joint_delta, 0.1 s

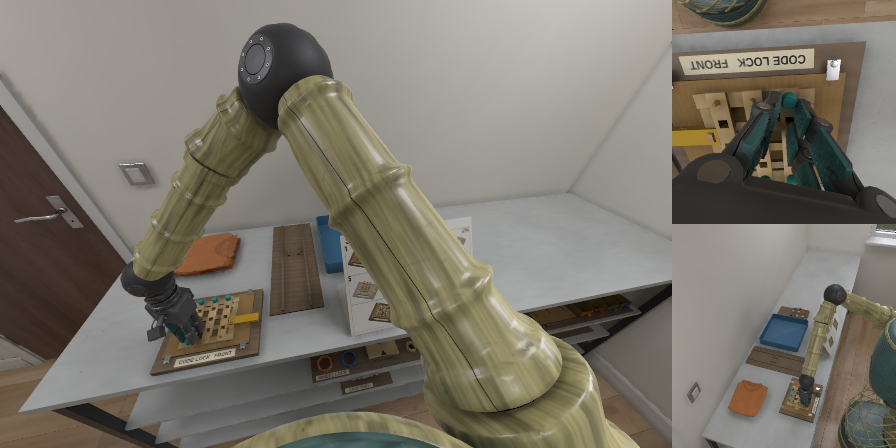R joints 129 -16 49 102 -46 -41 106, 546 274 899, 0 0 -100, 41 91 0, 18. Torso joints 637. Base. Camera 135 -23 1500, 77 -21 -60, -27 -96 0

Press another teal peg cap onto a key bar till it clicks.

R500501501500501498499512
